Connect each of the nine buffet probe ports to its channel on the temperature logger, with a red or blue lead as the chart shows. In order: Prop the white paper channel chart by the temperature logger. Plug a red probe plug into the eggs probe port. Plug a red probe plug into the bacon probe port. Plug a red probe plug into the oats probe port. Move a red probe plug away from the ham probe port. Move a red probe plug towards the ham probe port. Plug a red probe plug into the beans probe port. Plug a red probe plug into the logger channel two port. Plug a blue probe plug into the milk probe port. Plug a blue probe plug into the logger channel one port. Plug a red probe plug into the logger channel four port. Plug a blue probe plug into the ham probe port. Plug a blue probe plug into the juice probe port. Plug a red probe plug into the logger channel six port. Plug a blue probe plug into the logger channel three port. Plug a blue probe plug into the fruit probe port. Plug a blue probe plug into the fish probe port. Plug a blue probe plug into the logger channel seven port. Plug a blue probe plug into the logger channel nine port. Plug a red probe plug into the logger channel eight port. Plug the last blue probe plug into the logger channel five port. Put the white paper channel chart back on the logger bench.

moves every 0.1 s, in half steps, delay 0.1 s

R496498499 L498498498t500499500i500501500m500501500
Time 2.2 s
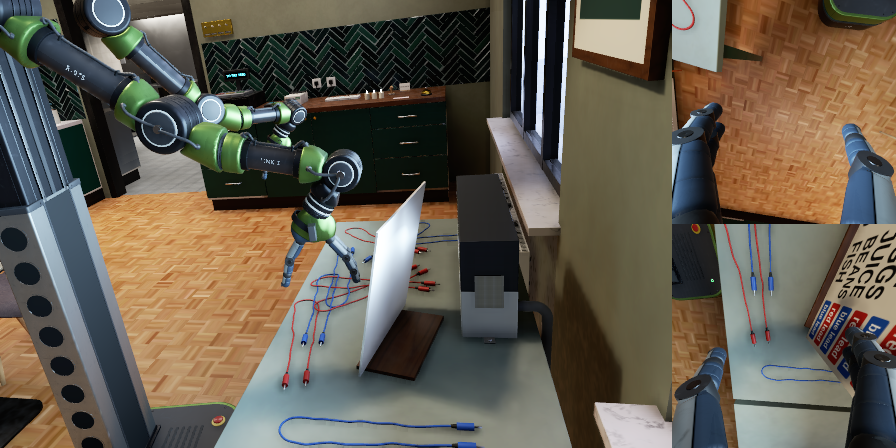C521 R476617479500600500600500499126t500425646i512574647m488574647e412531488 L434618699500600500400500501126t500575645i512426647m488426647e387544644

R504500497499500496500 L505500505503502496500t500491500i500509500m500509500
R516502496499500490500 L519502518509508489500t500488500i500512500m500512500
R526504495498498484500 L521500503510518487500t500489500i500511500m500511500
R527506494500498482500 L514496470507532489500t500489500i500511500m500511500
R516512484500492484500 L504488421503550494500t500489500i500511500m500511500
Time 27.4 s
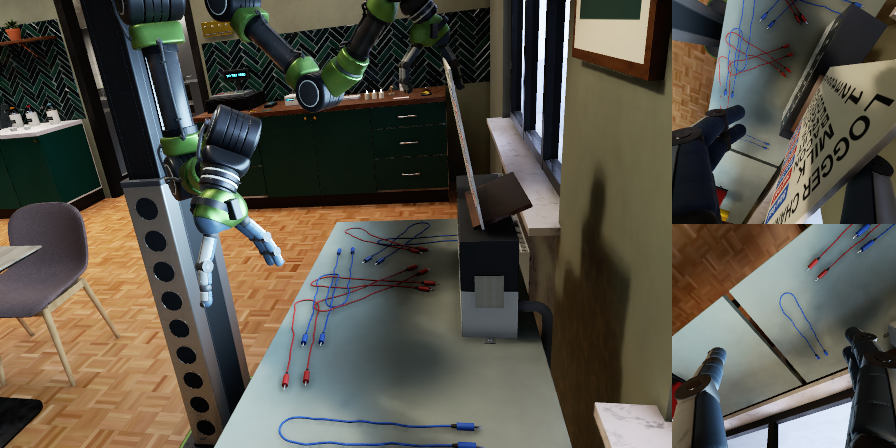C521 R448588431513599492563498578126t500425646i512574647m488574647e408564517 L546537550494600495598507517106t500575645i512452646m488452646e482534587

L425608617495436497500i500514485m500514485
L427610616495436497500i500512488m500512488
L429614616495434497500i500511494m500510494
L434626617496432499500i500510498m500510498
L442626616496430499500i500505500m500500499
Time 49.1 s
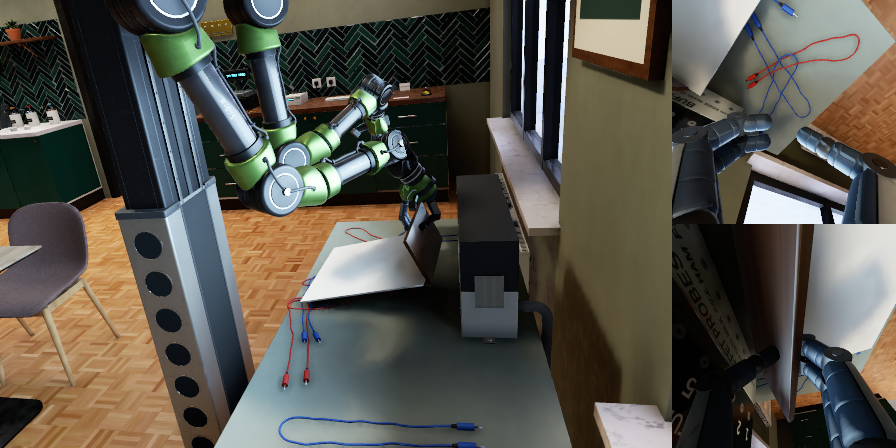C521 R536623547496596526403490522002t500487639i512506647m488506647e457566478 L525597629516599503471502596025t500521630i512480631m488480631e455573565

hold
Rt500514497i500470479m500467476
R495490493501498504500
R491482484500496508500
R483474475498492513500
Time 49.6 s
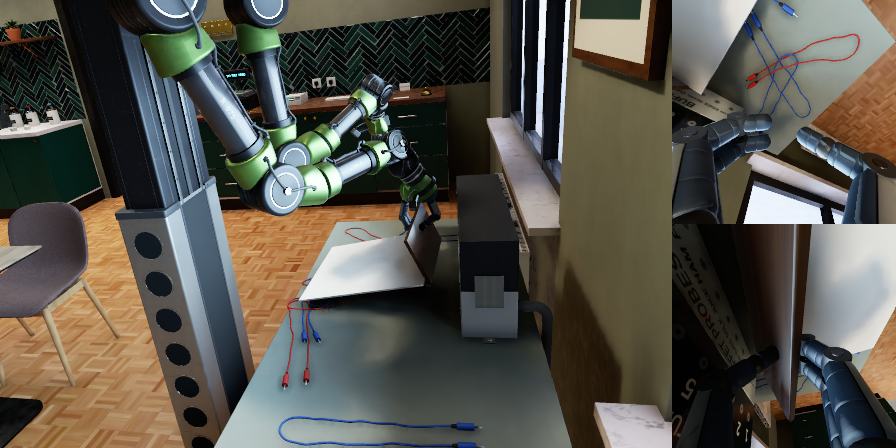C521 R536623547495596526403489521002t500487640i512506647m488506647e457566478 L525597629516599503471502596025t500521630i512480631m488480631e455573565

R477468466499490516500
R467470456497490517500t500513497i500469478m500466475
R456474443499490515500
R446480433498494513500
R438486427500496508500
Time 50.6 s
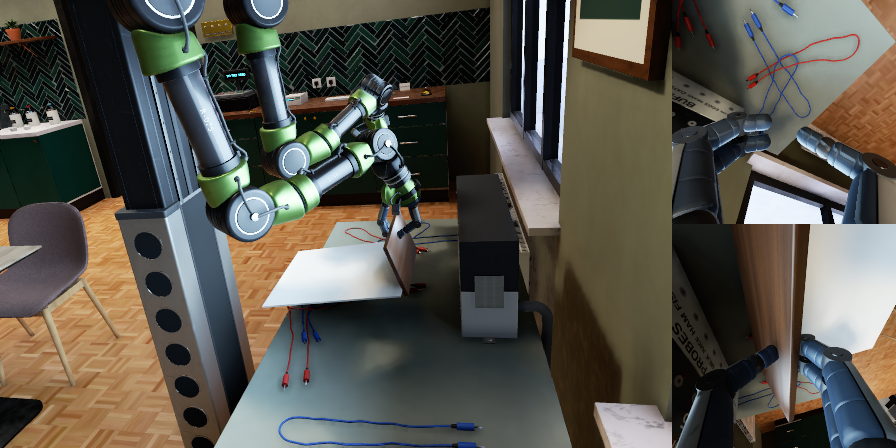C521 R517617524483596523403479515002t500487640i512506647m488506647e439572461 L525597629516599503471502596025t500521630i512480631m488480631e455573565

R434502423
R442512432
R452526444
R468540462t500514496m500466473
R481552475500500502500
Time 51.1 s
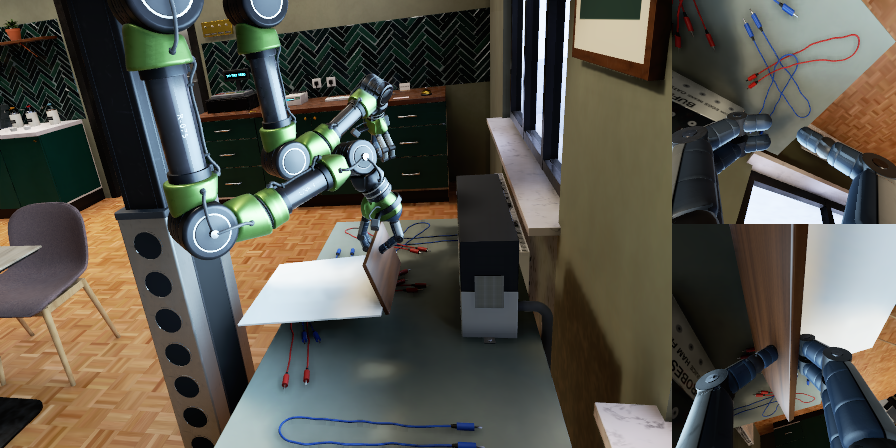C521 R506620510483596523403479514002t500486641i512506647m488506647e426573451 L525597629516599503471502596025t500521630i512480631m488480631e455573565

R491556485500500500500
R494554491499500494500
R497546495498502490500i500469476
R497536496500502488500
R499526496500502488500
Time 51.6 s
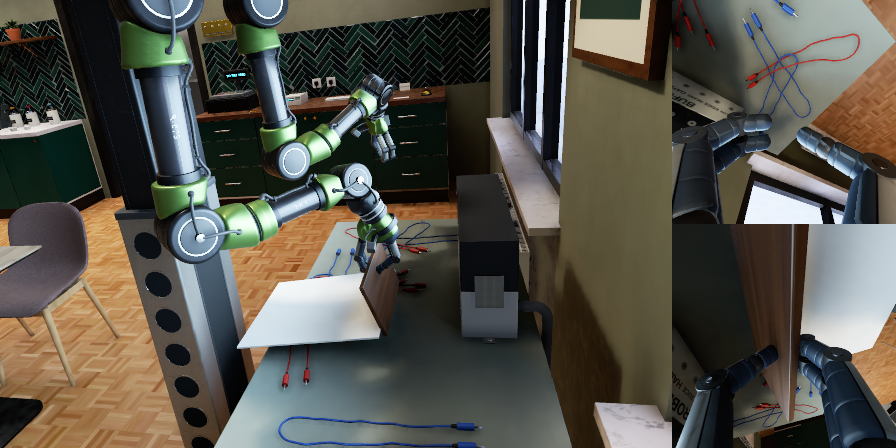C521 R504631508486596522403482515002t500486640i512506647m488506647e424572449 L525597629516599503471502596025t500521630i512480631m488480631e455573565

R499520496500500488500
R500516498498500488500
R500514498498500488500
R500514498498500488500
R498514498498500488500
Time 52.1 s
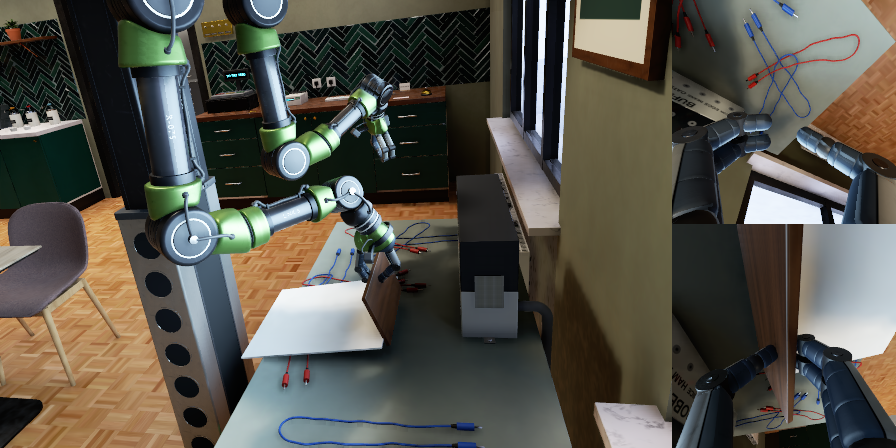C521 R505637508496598521402493516003t500486641i512505647m488505647e421572447 L525597629516599503471502596025t500521630i512480631m488480631e455573565

R498514498500502488500
R500514498499502486500
R500514498497500486500t500517494
R500514498497500486500
R500514498497500486500
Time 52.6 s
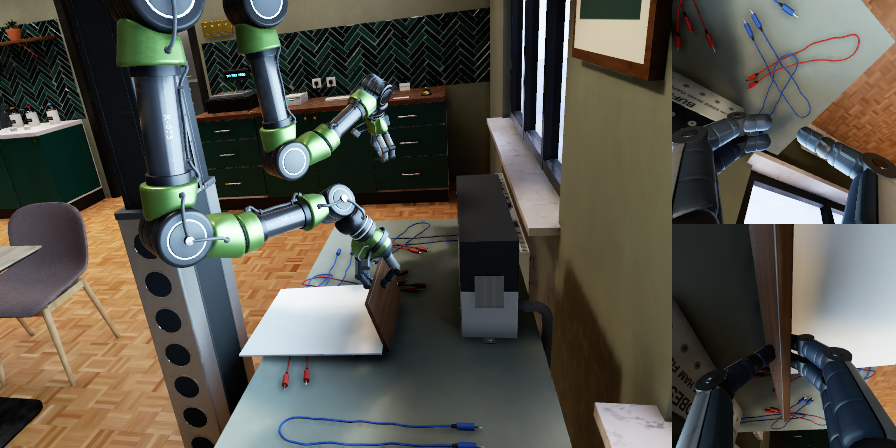C521 R506640508505598519401502516003t500484642i512504646m488504646e420572445 L525597629516599503471502596025t500521630i512480631m488480631e455573565

R500512498500500488500
R498510500500500490500
Rt500520492i500472478m500470476
hold
hold
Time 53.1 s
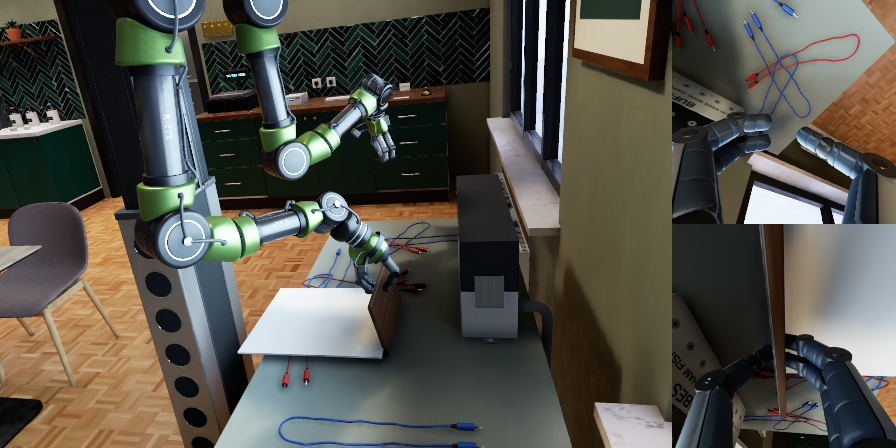C521 R506643508513597519402510517003t500482643i512503645m488502645e419571444 L525597629516599503471502596025t500521630i512480631m488480631e455573565

hold
hold
R498504498500500500500t500511497i500485491m500484490
Rt500500501i500499500m500499500
Rt500498500i500501500m500501500
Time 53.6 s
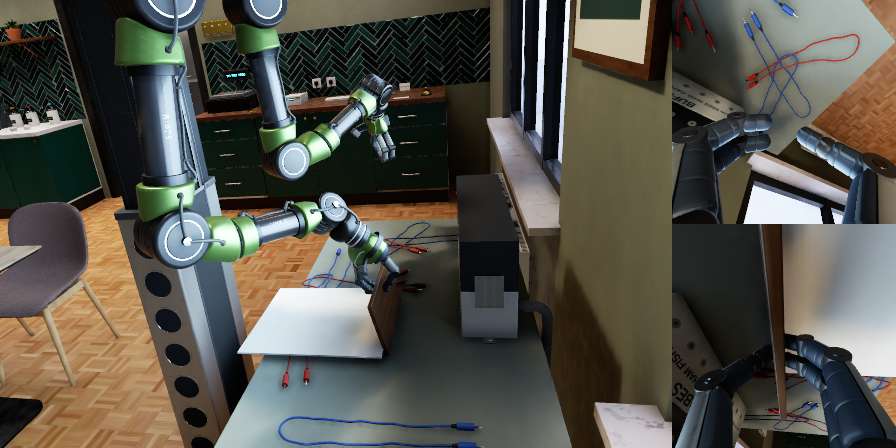C521 R506643508513597519402510517004t500482643i512503645m488503645e419571444 L525597629516599503471502596025t500521630i512480631m488480631e455573565

Rt500498500i500502500m500502500
Rt500497499i500503499m500503499
Rt500491500i500513500m500513500
Rt500481502i500526501m500526501
Rt500484502m500524502
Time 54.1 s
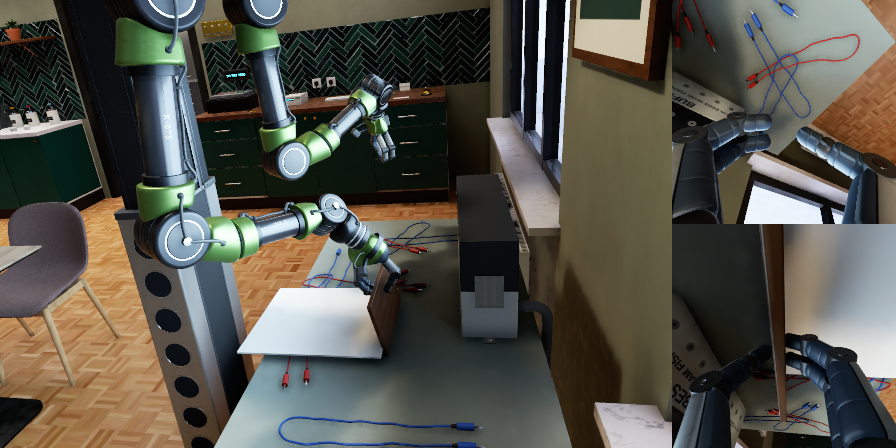C521 R506643507513597519402510517021t500474643i512512645m488511645e419571444 L525597629516599503471502596025t500521630i512480631m488480631e455573565

Rt500492501i500516501
Rt500501501m500508501
Rt500504500
Rt500503500
hold
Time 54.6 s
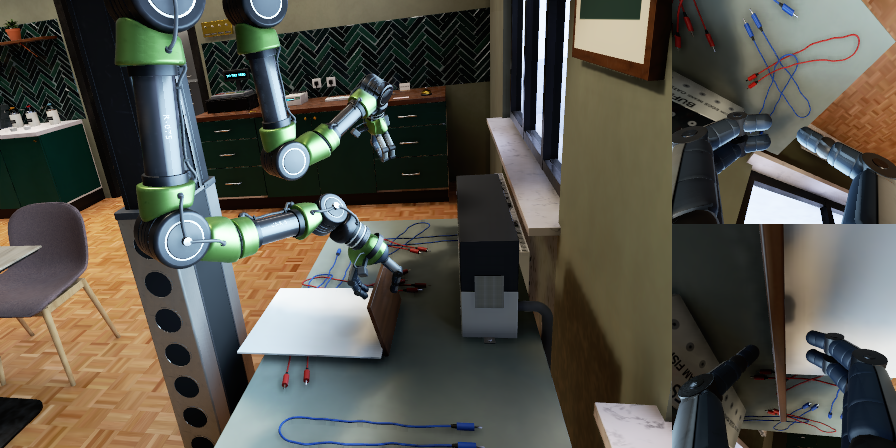C521 R506643508513597519402510517050t500465645i512533646m488533647e419571444 L525597629516599503471502596025t500521630i512480631m488480631e455573565

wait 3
R496488499
R492468500
R488450500
R484436501
R482430502
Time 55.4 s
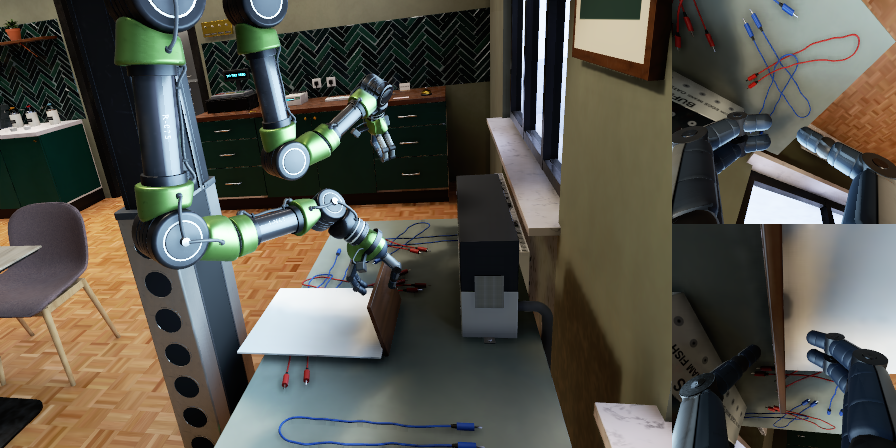C521 R505639508513597519402510517050t500465645i512533646m488533647e418571443 L525597629516599503471502596025t500521630i512480631m488480631e455573565

R480424504
R478416504
R476402505
R474398503498500500500
R476408503
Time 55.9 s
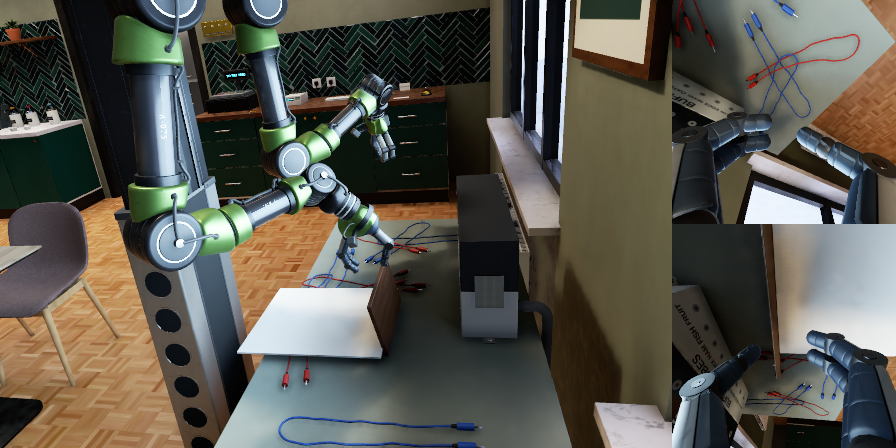C521 R502624508513597519402510517050t500465645i512533646m488533647e416570440 L525597629516599503471502596025t500521630i512480631m488480631e455573565

R482432502
R488460502500500500500
hold
hold
hold
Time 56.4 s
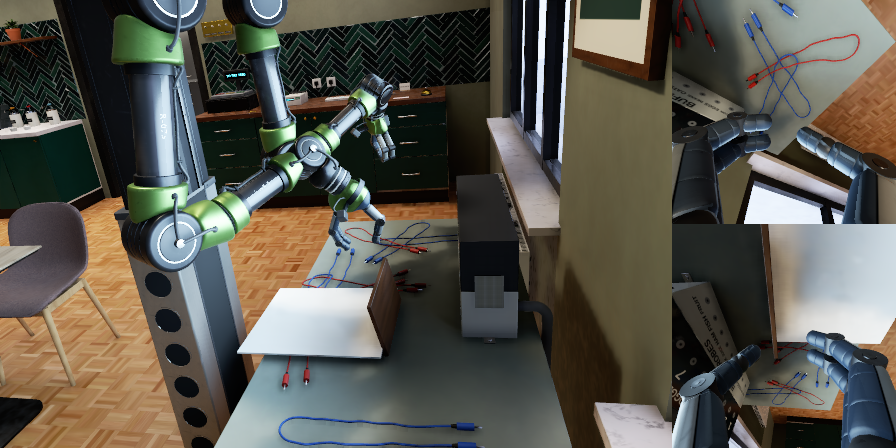C521 R499611509513597518402510517050t500465645i512533646m488533647e416570439 L525597629516599503471502596025t500521630i512480631m488480631e455573565

hold
hold
B494500500
B484499500
B473498500
B463498500
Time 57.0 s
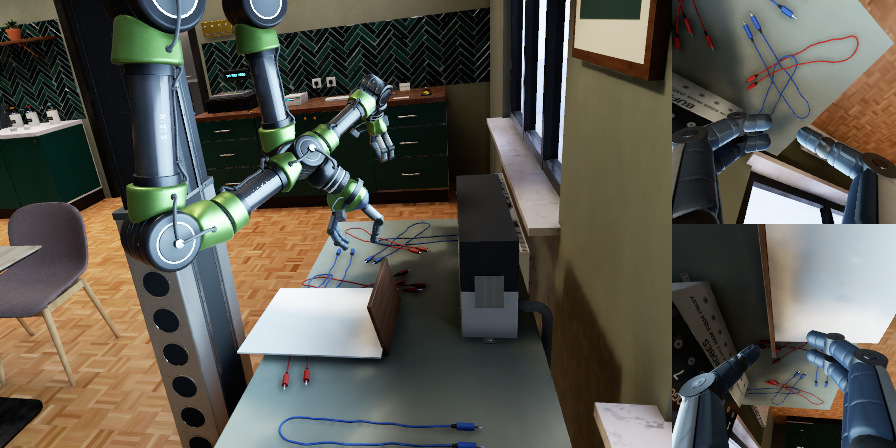C521 R497611509513598518402510517050t500465645i512533646m488533647e414570439 L523598630515599503471502596025t500521630i512480631m488480631e452573565

R487496498 B454498500
B446497500
B440496500
B436497499
B435497499
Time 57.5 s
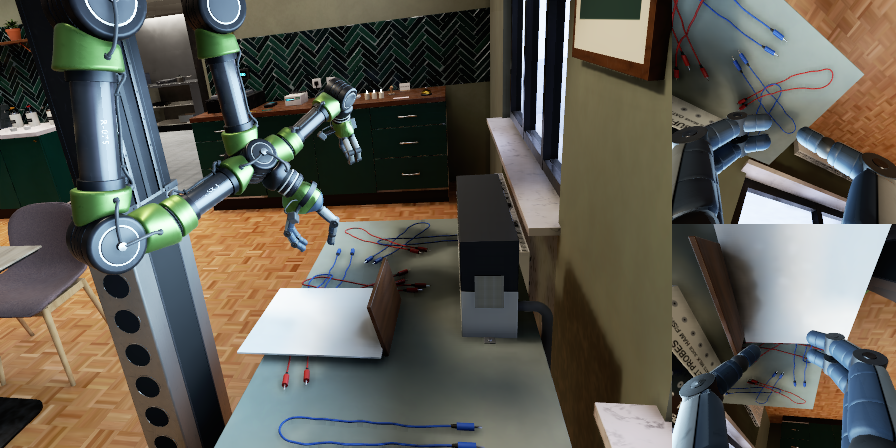C521 R470611513513597518402510517050t500465645i512533646m488533647e388570442 L496597633516599503471502596025t500521630i512480631m488480631e426573568

B435496500
B436496500
B439497500
B445497500
B452497500
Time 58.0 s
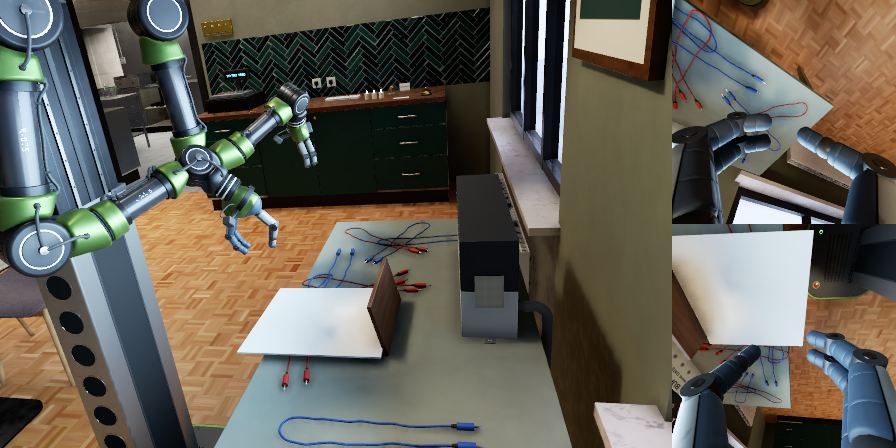C521 R432611518513597518402510517050t500465645i512533646m488533647e347570449 L458597639516599503471502596025t500521630i512480631m488480631e386573575

B461498500
B471498500
B481499500
hold
hold
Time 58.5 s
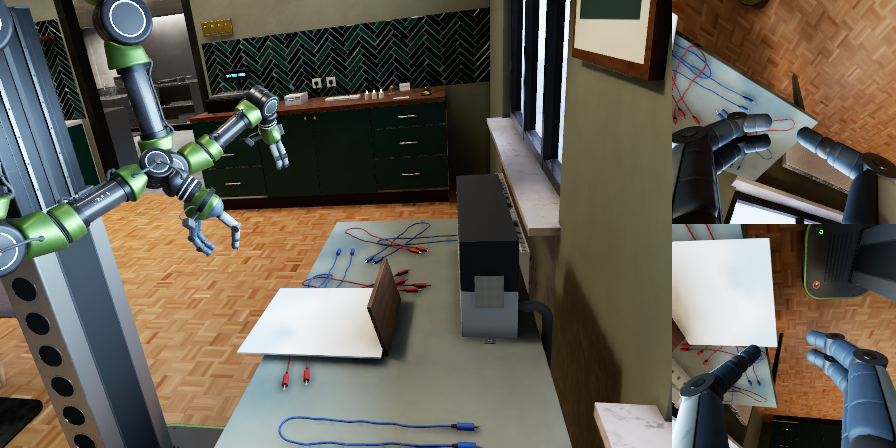C521 R415611521514597518402511517050t500465645i512533646m488533647e333570450 L441597641516599503471502596025t500521630i512480631m488480631e372573576

hold
hold
hold
R494498499
hold
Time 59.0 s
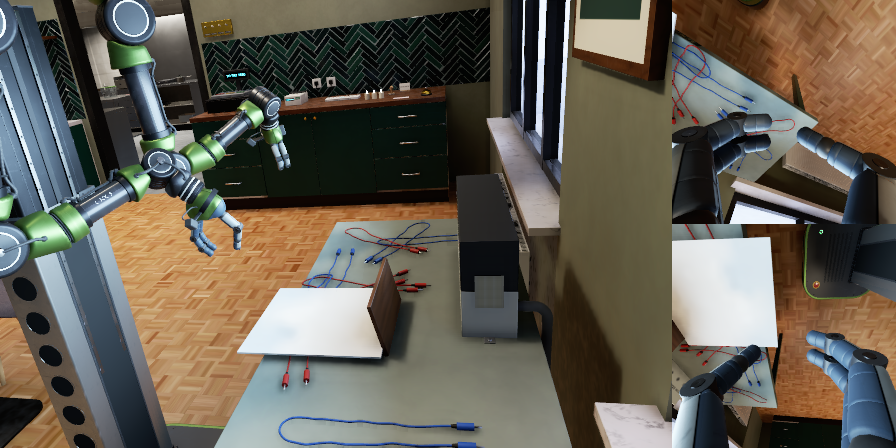C521 R416611521513597518402510517050t500465645i512533646m488533647e333570450 L443597641515599503471502596025t500521630i512480631m488480631e373573577

hold
hold
hold
R500502498 L500502498
R498512498e500514500 L498512498e500514500
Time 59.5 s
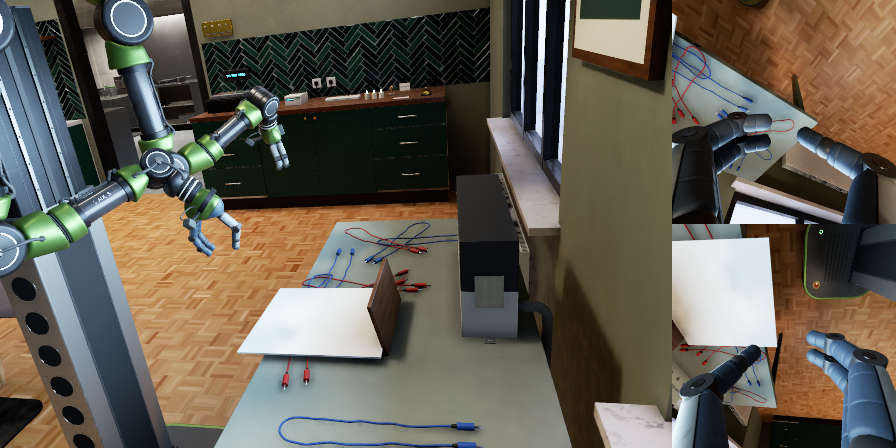C521 R416611521513597518402510517050t500465645i512533646m488533647e333570451 L442597641516599503471502596025t500521630i512480631m488480631e372573577

R496528499e500530500 L496528499e500530500
R496546499e500546500 L496546499e500546500
R498562500e500554498 L498560500e498554498
R500566500e500556500 L498564500e498556498
R500564500e500556500 L498564500e498556498
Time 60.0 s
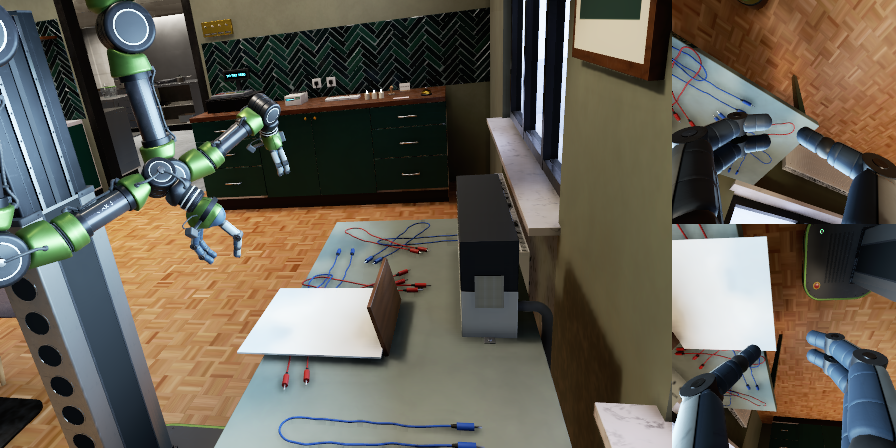C521 R416617521513597518402510517050t500465645i512533646m488533647e333576450 L442604641516599503471502596025t500521630i512480631m488480631e372578576

R498556498e500556500 L498556498e500556498
R498554498e500556500 L498554498e500556500
R496554499e500556500 L498554498e500556500
R498554498e500556500 L498554498e500556500
R498550498e500556500 L498550498e502556502
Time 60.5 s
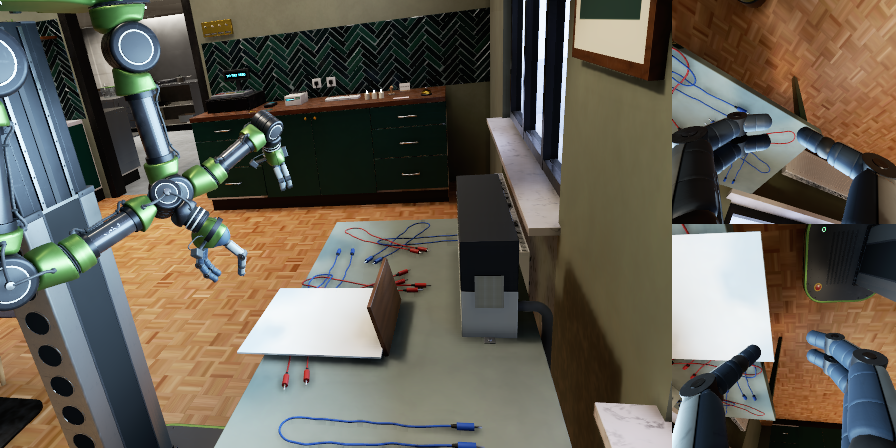C521 R416630521513597518402510517050t500465645i512533646m488533647e333587450 L442616641516599503471502596025t500521630i512480631m488480631e372590576

R498540498e500554502 L498538498e505552503
hold
hold
hold
hold
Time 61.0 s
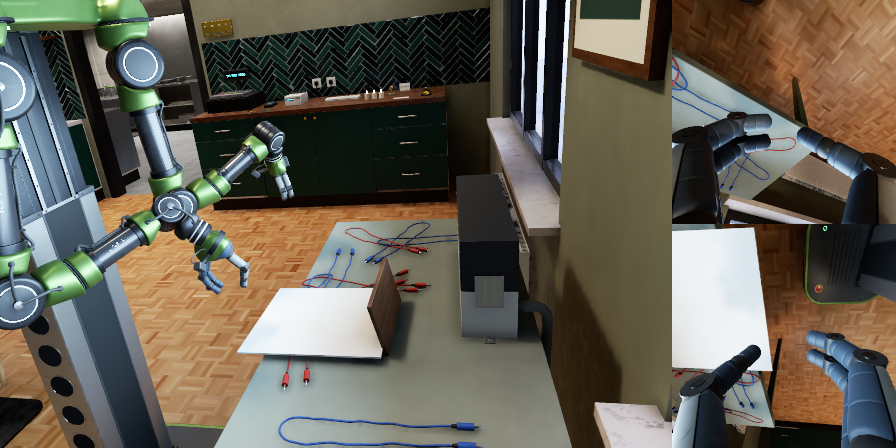C521 R416637521513597518402510517050t500465645i512533646m488533647e333596450 L442623641516599503471502596025t500521630i512480631m488480631e372599577

R498502500500500498500i500499500m500499499
R498508502496502489500t500502500i500498500m500497499
R497518507491504477500t500509499i500493499m500492499
R498530509486508462500t500503500i500498500m500498500
R496538513482508453500t500510498i500492499m500492499
R497542515479510445500t500498501i500502501m500503501
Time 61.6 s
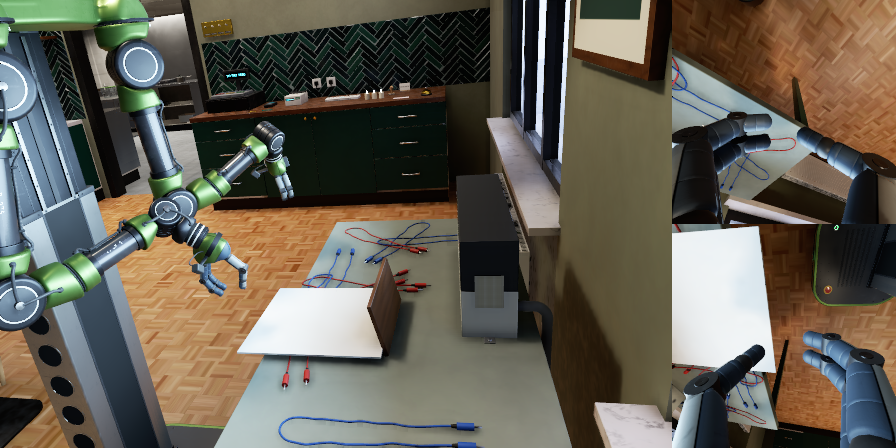C521 R416639521523596514404521518040t500471645i512529646m488528646e334596448 L442623641516599503471502596025t500521630i512480631m488480631e372599576

R497542517478510443500m500503501
R498542519478510441500
R500542518480508441500 L500500500
R499544516480508441500t500499500
R499544516480510441500
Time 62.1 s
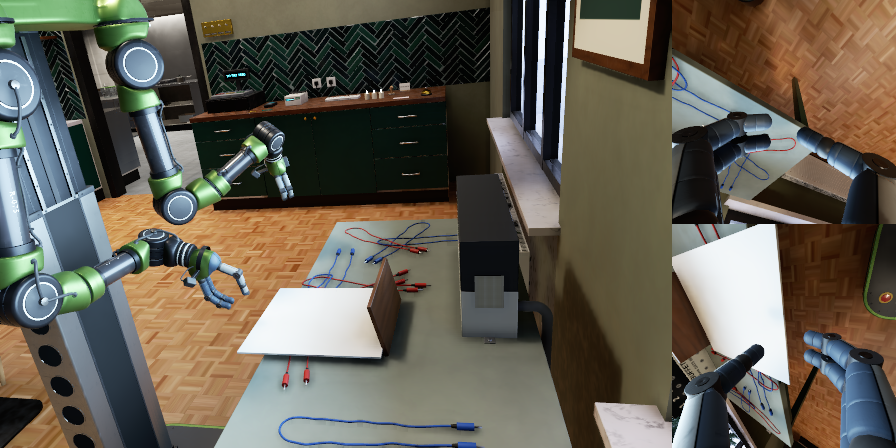C521 R417649524561579495423561518044t500469646i512530647m488530647e343597451 L442623641516599503471502596025t500521630i512480631m488480631e372599577

R499544516478510441500
R500546518478510443500
R503548514482508451500
R508550509486506462500
R515546501491504475500
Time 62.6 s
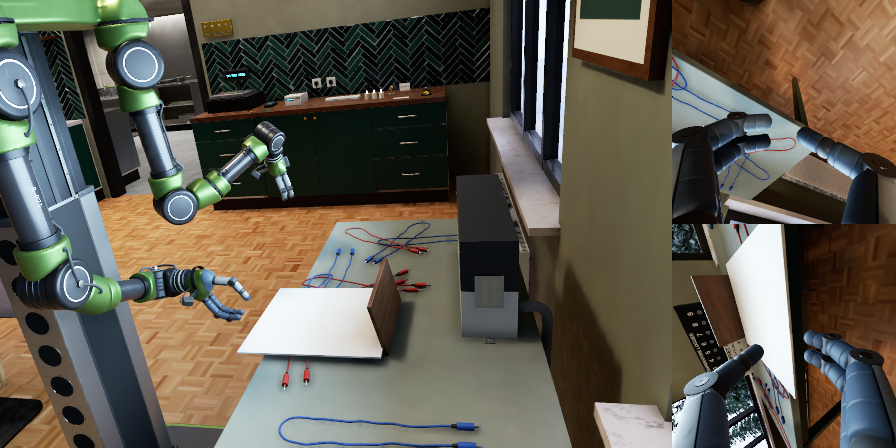C521 R418658528586548481454588512044t500469646i512530647m488530647e349599472 L442623641516599503471502596025t500521630i512480631m488480631e372599577

R516540497494502489500 L498498498
R513530495
R507520496
R504510497
R502506498500500500500
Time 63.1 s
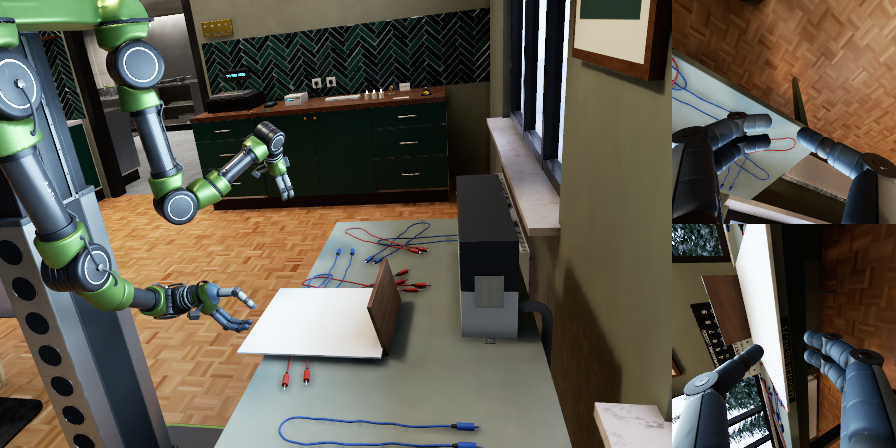C521 R421664528589541479461591509044t500469646i512530647m488530647e351598480 L442623641516599503471502596025t500521630i512480631m488480631e372599577

hold
hold
hold
hold
R515500495t500505500i500494500m500495500
R533502491
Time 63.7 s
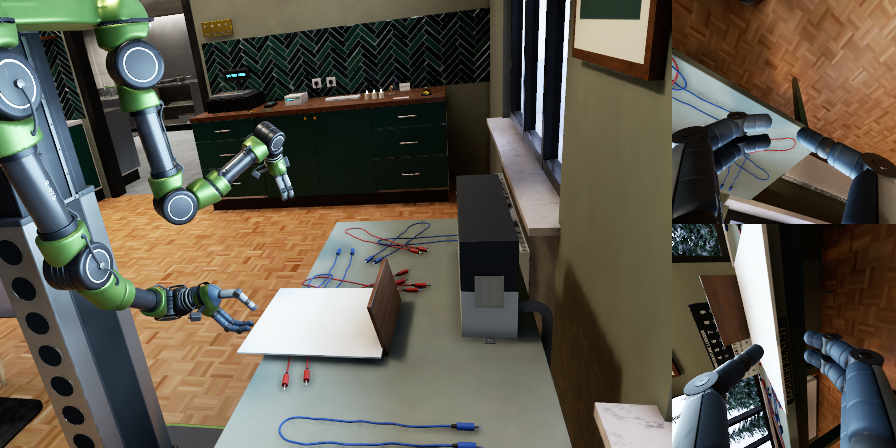C521 R421665527589541479461591509044t500469646i512530647m488530647e351597481 L442623641516599503471502596025t500521630i512480631m488480631e372599577

R546502487t500505500i500494500m500495500
R551502488t500501500i500499500m500499500
R551502488t500507498i500494498m500494498
R547502489t500503500i500498500m500498500
R533502491t500506499i500495499m500495499
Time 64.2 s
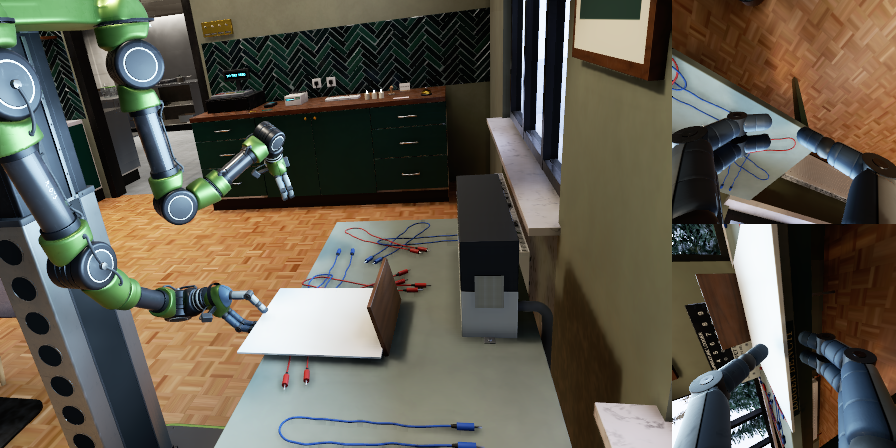C521 R429665526589541479460591509032t500475645i512523646m488524646e353597482 L442623641516599503471502596025t500521630i512480631m488480631e372599577

Rt500499501i500501501m500501501
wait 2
Ri500501500
hold
Rt500505500i500494500m500495500
Ri500495500
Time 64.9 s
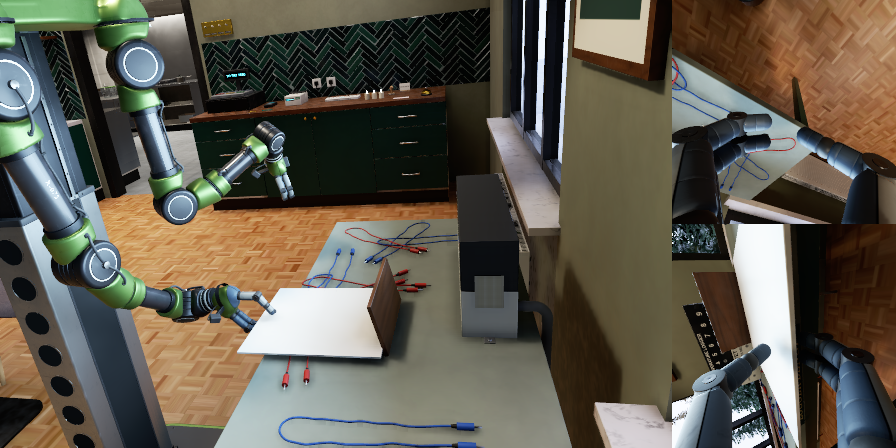C521 R434666525589541479460591509029t500477646i512522647m488523647e354597483 L442623641516599503471502596025t500521630i512480631m488480631e372599577

Rt500505500i500495500m500494500
Rt500505500i500494500m500494500
Rt500505500m500494500
Rt500505500i500494500m500494500
Rt500505500i500494500m500494500
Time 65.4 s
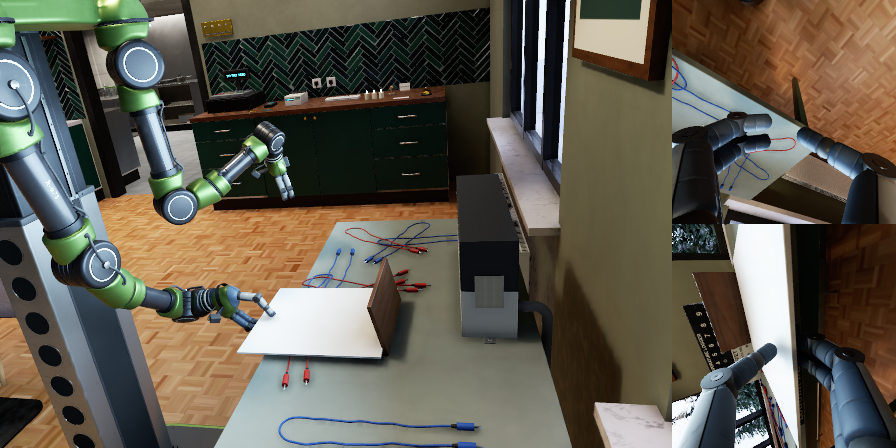C521 R434666525589541479460591509013t500484646i512514647m488515647e354597483 L442623641516599503471502596025t500521630i512480631m488480631e372599577

Rt500505500i500494500m500494500
Rt500501500i500494500m500494500
Rt500502499i500499499m500499499
Rt500515493i500490495m500490495
Rt500527484i500480489m500480489
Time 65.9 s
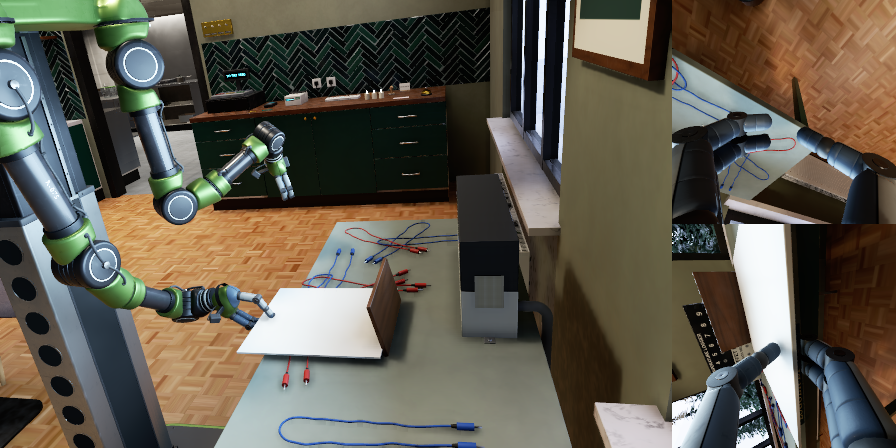C521 R434666525589541479461591509004t500487646i512508647m488508647e354597483 L442623641516599503471502596025t500521630i512480631m488480631e372599577

Rt500534477i500474484m500474484
Rt500531479i500474485
Rt500530480i500474485m500474485
hold
hold
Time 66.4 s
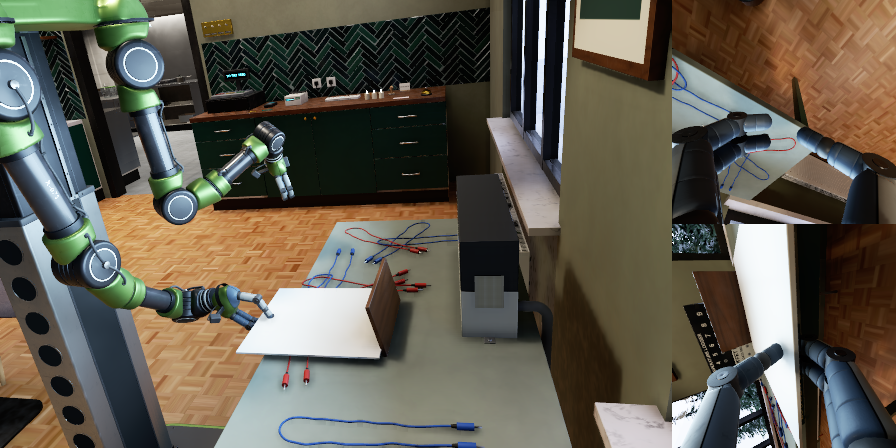C521 R434666525589540479461592509000t500492644i512507646m488507646e354597483 L442623641516599503471502596025t500521630i512480631m488480631e372599577

R502480498501500506500
R505458497502500510500
R509430496505500513500
R513412495506500517500
R517400493506500519500
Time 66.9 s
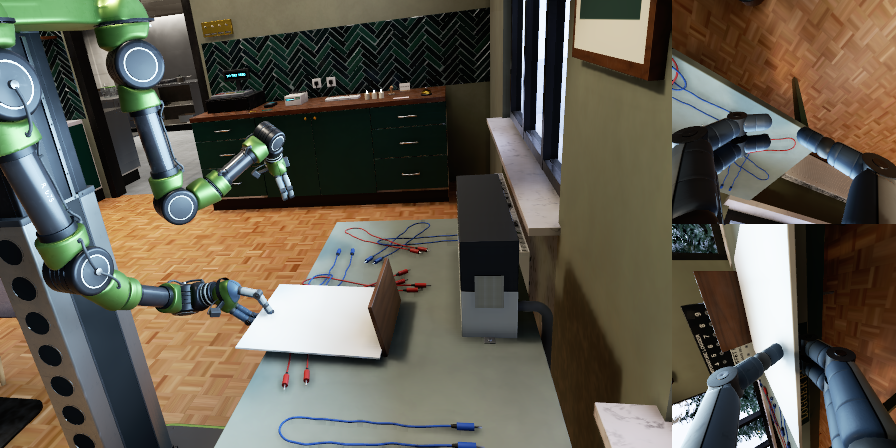C521 R435659525586546479456589511000t500492643i512508646m488508646e350598473 L442623641516599503471502596025t500521630i512480631m488480631e372599577

R521396492506500519500
R527394493506498519500
R531396492506498519500t500529482
R537396491504500520500
R540398488504500520500
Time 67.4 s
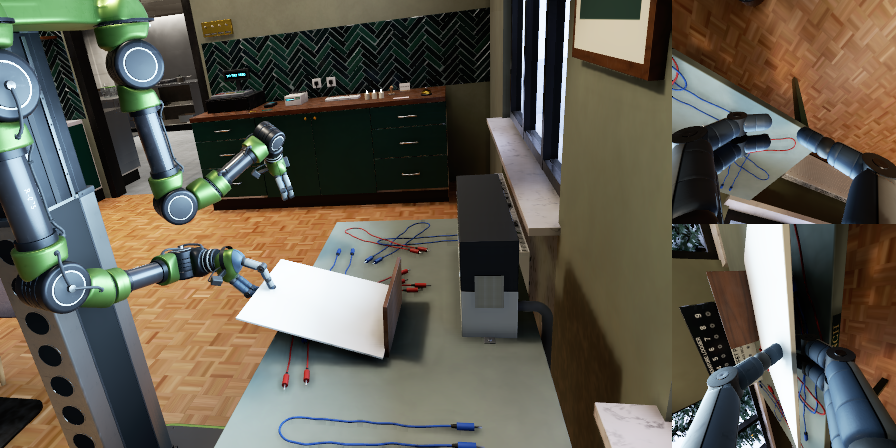C521 R439642523579558481444582514000t500492643i512507646m488507646e346599463 L442623641516599503471502596025t500521630i512480631m488480631e372599577

R545402489506500517500
R548406486506500517500
R554408485506500519500
R558410484504500520500
R562414483504500520500
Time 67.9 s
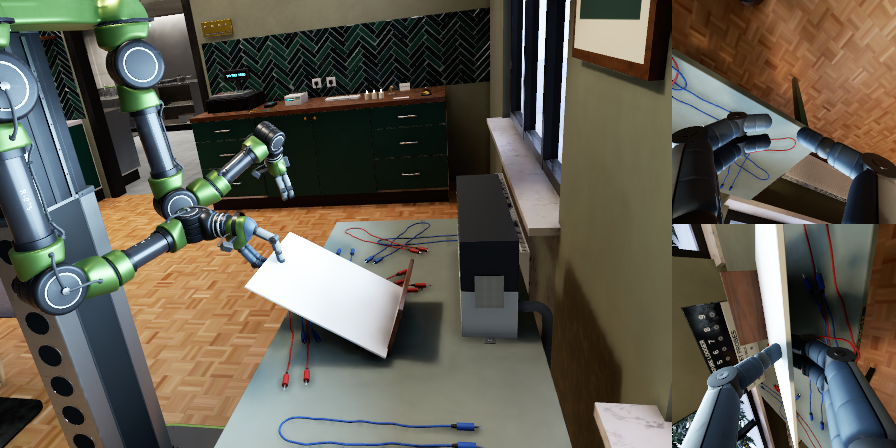C521 R450621521569570483432571517000t500491644i512507645m488507645e347599465 L442623641516599503471502596025t500521630i512480631m488480631e372599577

R566418483504498520500
R570422482506500519500
R572426481506500517500
R576430481506500517500
R580434480504500520500
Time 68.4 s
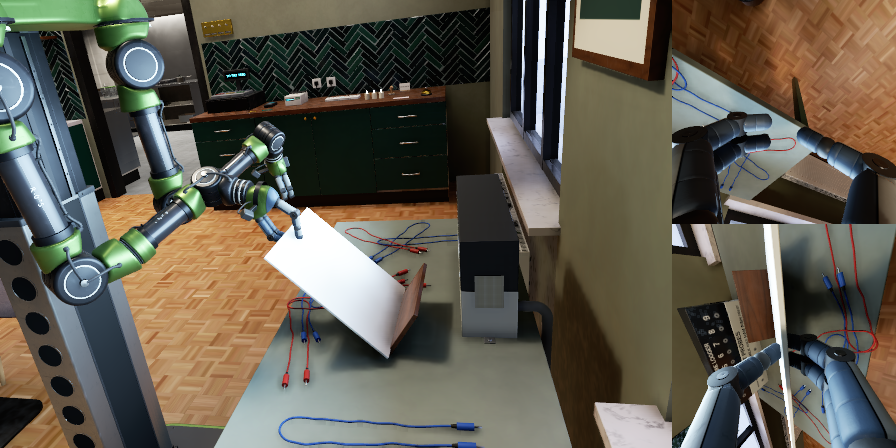C521 R462607518559579486423561519000t500491644i512506645m488506645e355598473 L442623641516599503471502596025t500521630i512480631m488480631e372599577

R583438477504500520500
R585444477504498520500t500531480m500476487
R587448476506498519500
R589452476506500519500
R591458476506500519500
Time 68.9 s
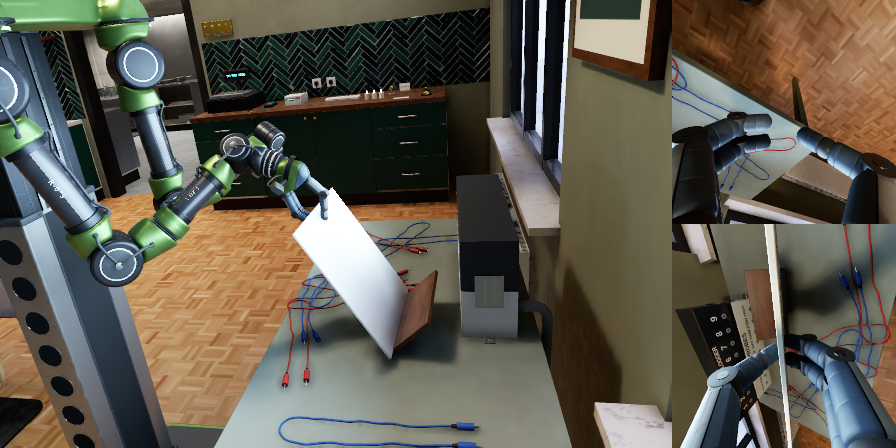C521 R479596514548587488415549520000t500490644i512506645m488506645e372594482 L442623641516599503471502596025t500521630i512480631m488480631e372599576

R595462475504500520500
R595468475504500520500
R597472474506500519500
R597478474506500519500
R597480474506500519500
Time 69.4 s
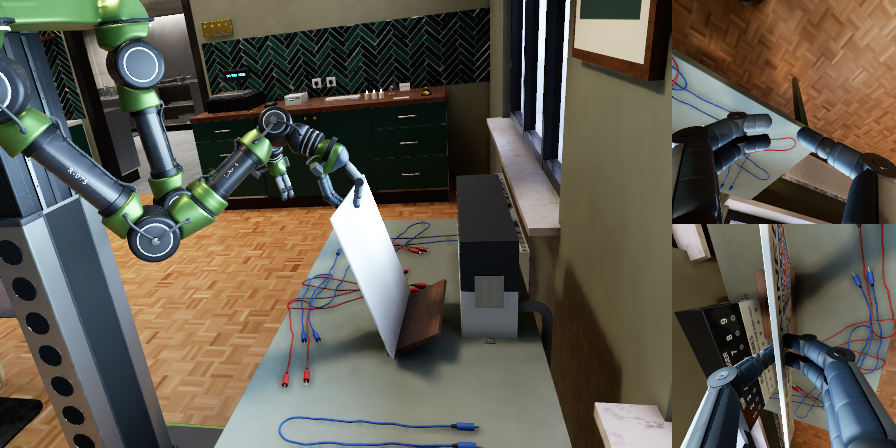C521 R498589509534594491409535522000t500490645i512506645m488505645e393584487 L442623641516599503471502596025t500521630i512480631m488480631e372599576

R589474478506498517500t500532479i500477488m500478488
R578464480506498517500
R558446486505496515500
R537426491502496512500
R516412497502496510500
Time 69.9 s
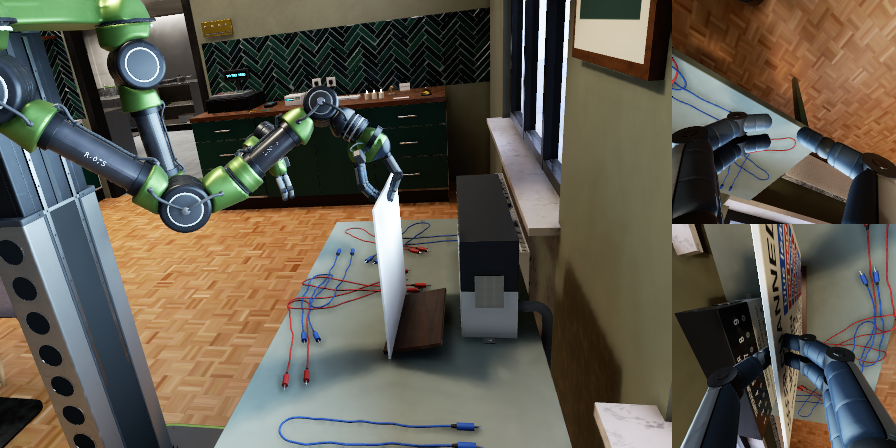C521 R515585506520598495405521522000t500489645i512505644m488505645e412570487 L442624641516599503471502596025t500521630i512480631m488480631e372599576

R503408504502498508500t500533477i500478488m500479488
R489406516
R477404529
R467402541500500502500
R460400547
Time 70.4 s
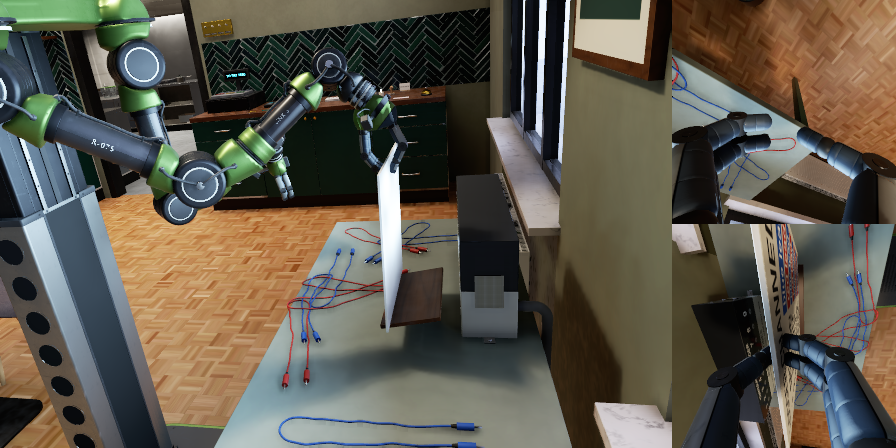C521 R517568507514599497403515521000t500489645i512505644m488505645e420559490 L442623641516599503471502596025t500521630i512480631m488480631e372599576

R455400552
R456400554
R462400553
R469404551
R477408549
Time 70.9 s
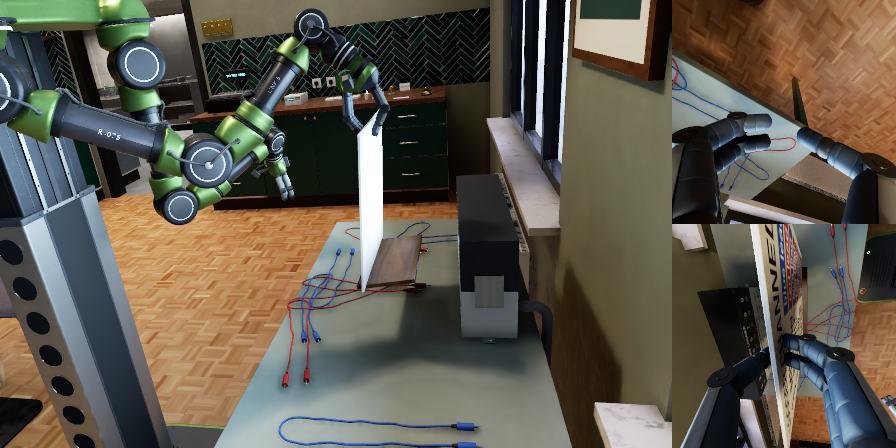C521 R509549518514599497403514521000t500489645i512505645m488505644e423552498 L442623641516599503471502596025t500521630i512480631m488480631e372599576

R481408547
R485408548
R489410547
R491412547
R493414544
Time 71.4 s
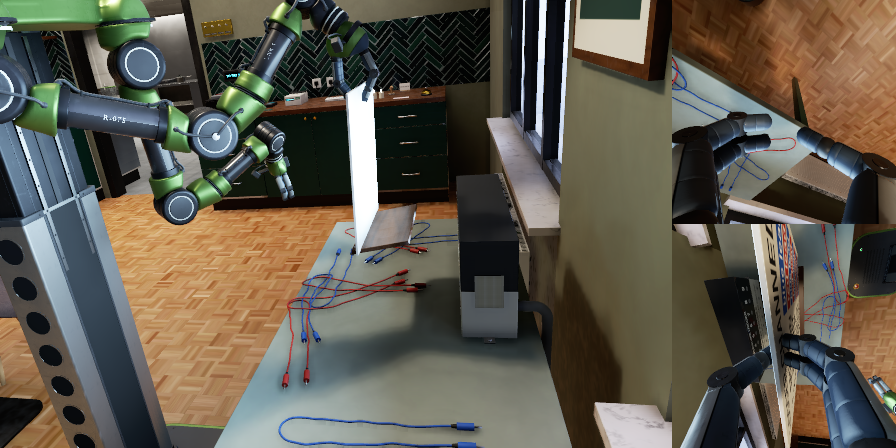C521 R506532528513599497403514521000t500489645i512505645m488505644e426539506 L442623641516599503471502596025t500521630i512480631m488480631e372599576

R493424538
R494438530t500534476i500479489m500480489
R495458517
hold
hold
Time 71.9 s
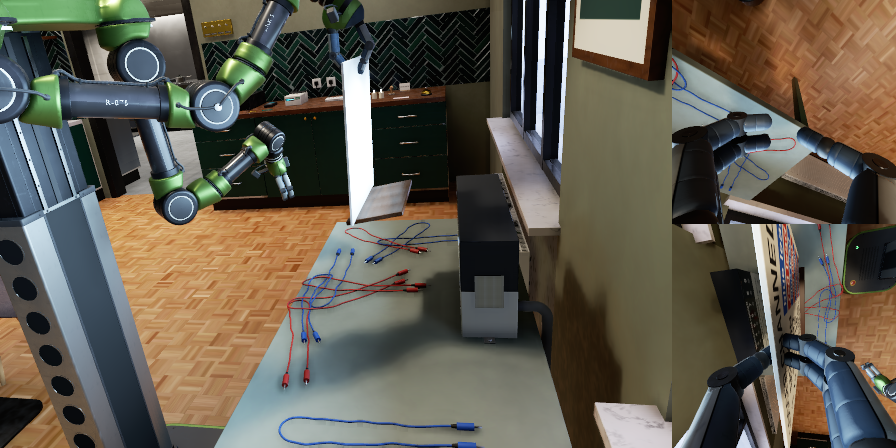C521 R506519536513599497403514521000t500490645i512505645m488505645e427527511 L442623641516599503471502596025t500521630i512480631m488480631e372599576

hold
hold
hold
hold
R493494497
